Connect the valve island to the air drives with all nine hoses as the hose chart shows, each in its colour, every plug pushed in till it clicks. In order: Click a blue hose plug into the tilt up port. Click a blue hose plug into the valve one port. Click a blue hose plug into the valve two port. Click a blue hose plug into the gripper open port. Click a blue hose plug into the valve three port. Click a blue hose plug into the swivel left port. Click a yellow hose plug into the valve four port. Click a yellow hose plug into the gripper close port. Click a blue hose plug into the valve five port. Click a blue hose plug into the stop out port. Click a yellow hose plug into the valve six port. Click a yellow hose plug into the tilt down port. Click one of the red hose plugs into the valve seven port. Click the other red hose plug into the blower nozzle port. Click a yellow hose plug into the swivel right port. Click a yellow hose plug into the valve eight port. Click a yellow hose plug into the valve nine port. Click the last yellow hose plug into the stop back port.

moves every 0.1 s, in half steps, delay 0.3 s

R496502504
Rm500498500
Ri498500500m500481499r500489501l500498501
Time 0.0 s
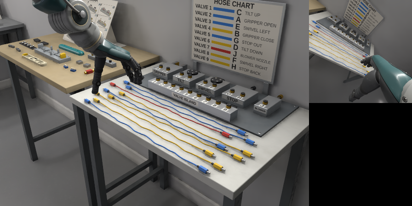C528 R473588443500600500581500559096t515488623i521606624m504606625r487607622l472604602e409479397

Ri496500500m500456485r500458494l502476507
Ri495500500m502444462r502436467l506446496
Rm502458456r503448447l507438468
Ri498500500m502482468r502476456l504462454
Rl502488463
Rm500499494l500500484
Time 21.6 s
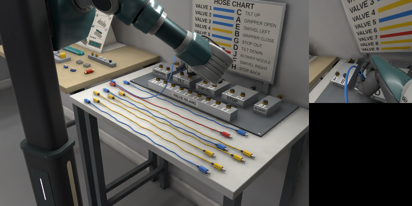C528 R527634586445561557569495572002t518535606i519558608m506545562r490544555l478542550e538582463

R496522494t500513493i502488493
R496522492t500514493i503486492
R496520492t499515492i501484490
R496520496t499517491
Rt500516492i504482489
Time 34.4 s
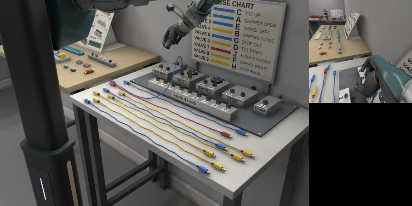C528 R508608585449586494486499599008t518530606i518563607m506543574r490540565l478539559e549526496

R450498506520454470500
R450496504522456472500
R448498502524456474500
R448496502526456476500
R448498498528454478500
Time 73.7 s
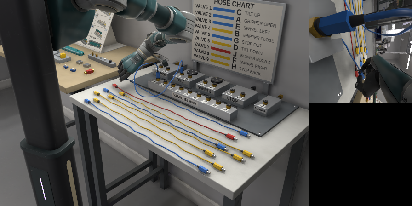C528 R460641580442575532452501412000t518535605i518558607m507544564r490541557l478540552e523569518

R502438488478552484500t501514492i503486492
R502440490474550484500t500510495i502490494r500501499l500501499
R504444490472550486500e518426506
R506448492470550488500t500509495i502491495
R510452494468548490500i502490494l501500500
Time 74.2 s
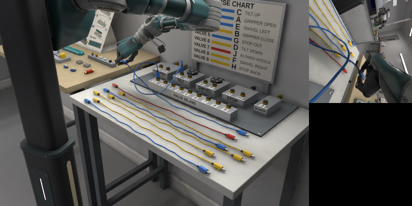C528 R463621576470583547417501445001t518535606i519558607m506545562r490543556l478542551e540555506

R514456496466548492500i502491495
R518460496464548496500t500507496i501492496
R522466498464548498500t500506497i501493497
R526472500464548500500
R530478502466548504500
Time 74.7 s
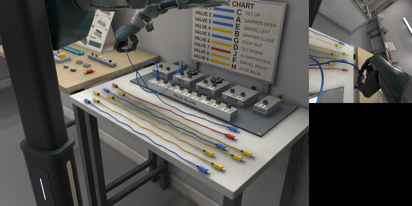C528 R467608574496596528401500486002t518535606i518558607m506545562r490543555l478542550e543537508

R534486504466546508500
R536492504466546510500
R536496504468546512500
R536498504470546516500
R538500502472548518500
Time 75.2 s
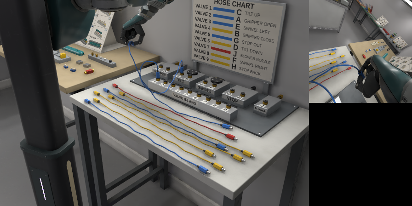C528 R475602573498600496405499530002t517534606i518558607m506545562r490543555l478542550e544530506

R540502498472548520500
R542504494474546524500
R544504492478546526500
R544504490480546526500
R544506486482548528500
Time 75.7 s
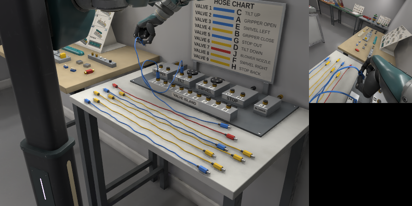C528 R485601573475593473427500568002t517534606i518558607m506545562r490543555l478542550e548532500

R544510480486548530500
R544512474488548530500
R544518472492548530500
R544526472494550530500
R544536472498552524500
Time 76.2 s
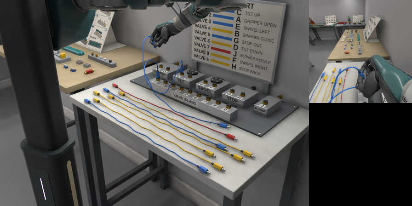C528 R497602569441577477462499593002t517534606i518558607m506545562r490543555l478542550e553538484

R542548474500556514500
R538560476500552504500t500508496i502492495r500500501l500500501
R536570478500544500500t500510495i502491494
R532570484502530500500t501509496i502491495
R524560488t500508497i501492496
